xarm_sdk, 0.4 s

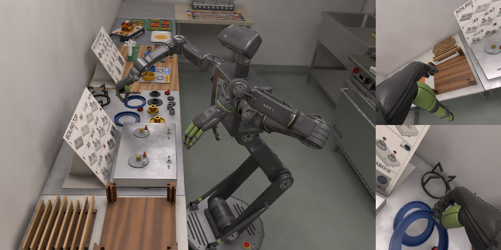R 503 -365 126, -5 1 -100, 95 -30 -5, 0, tips 16 42 123, 23 52 125, 6 51 125, -10 43 56, -22 42 51. L 332 374 354, 0 0 -100, -100 0 0, 96, tips 15 12 123, 21 -106 124, 4 -106 125, -13 -107 122, -28 -104 102. Base. Camera 706 1287 1060, -27 -79 -55, -95 29 5
right.set_servo_cartesian([503.2, -365.4, 126.4, -177.1, 0.5, 72.8])
right.set_gripper_position(0)
right.move_thumb(15.8, 41.8, 123.4)
right.move_index(23.0, 52.2, 124.6)
right.move_middle(6.4, 51.1, 124.8)
right.move_ring(-10.1, 42.5, 55.9)
right.move_little(-21.9, 41.8, 50.6)
left.set_servo_cartesian([332.5, 373.5, 354.1, 179.9, 0.0, -90.0])
left.set_gripper_position(850)
left.move_thumb(15.0, 12.0, 123.1)
left.move_index(21.1, -105.7, 124.2)
left.move_middle(4.0, -106.2, 125.3)
left.move_ring(-12.6, -106.9, 121.5)
left.move_little(-28.2, -104.4, 102.2)
base.move(0.0, 0.0, 0.0)

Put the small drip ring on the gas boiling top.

right.set_servo_cartesian([509.8, -265.6, 144.8, -176.8, 0.3, 78.4])
right.move_thumb(23.0, 88.8, 88.4)
right.move_index(17.3, 27.3, 109.5)
right.move_middle(3.4, 25.5, 106.5)
right.move_ring(-10.5, 42.1, 56.5)
right.move_little(-21.5, 41.9, 50.3)
left.set_servo_cartesian([332.9, 373.8, 353.5, 179.9, -0.1, -90.0])
